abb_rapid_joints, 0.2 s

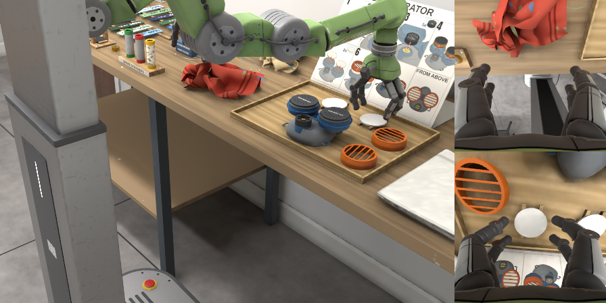R joints 8 25 42 31 139 121 29, 625 -277 53, 0 0 -100, -19 98 0, 69, tips 19 -42 147, 18 43 146, -18 43 147, -18 -43 147. L joints -9 -57 96 79 106 164 -155, 357 153 146, 0 0 -100, 0 -100 0, 126, tips 18 74 147, 18 -74 147, -18 -74 147, -18 74 147. Torso joints 739. Base. Camera -506 -1108 716, 53 68 -51, 79 -61 0
T_ROB_R: MoveAbsJ [8.3,25.2,42.0,30.5,138.8,120.5,29.4], vmax, fine, tool0;
T_ROB_R: g_MoveTo 69.4;
T_ROB_R: Set_thumb [18.9,-42.4,146.6];
T_ROB_R: Set_index [18.4,43.1,146.5];
T_ROB_R: Set_middle [-18.4,42.6,146.8];
T_ROB_R: Set_ring [-18.4,-42.8,146.9];
T_ROB_L: MoveAbsJ [-9.1,-57.4,96.3,79.3,105.8,164.0,-155.2], vmax, fine, tool0;
T_ROB_L: g_MoveTo 126.1;
T_ROB_L: Set_thumb [18.4,74.0,146.6];
T_ROB_L: Set_index [18.4,-74.1,146.5];
T_ROB_L: Set_middle [-18.4,-74.1,146.5];
T_ROB_L: Set_ring [-18.4,74.1,146.5];
Set_torso [738.5];
Set_base [0.0,0.0,0.0];

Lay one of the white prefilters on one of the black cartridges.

T_ROB_R: MoveAbsJ [8.2,26.0,40.3,30.5,139.7,119.0,30.3], vmax, fine, tool0;
T_ROB_R: g_MoveTo 69.7;
T_ROB_R: Set_thumb [18.9,-41.8,146.6];
T_ROB_R: Set_index [18.4,43.4,146.5];
T_ROB_R: Set_middle [-18.4,43.0,146.8];
T_ROB_R: Set_ring [-18.4,-43.1,146.9];
Set_base [0.1,0.0,0.0];
